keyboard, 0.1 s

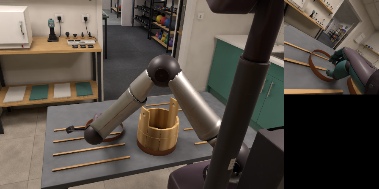R -157 648 856, -2 87 49, 0 -49 87, 26, tips 15 26 125, 21 67 125, 4 68 125, -13 67 122, -28 70 109. Base. Camera 729, 3 47 88, 100 -7 0

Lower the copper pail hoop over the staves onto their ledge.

> f1 x1
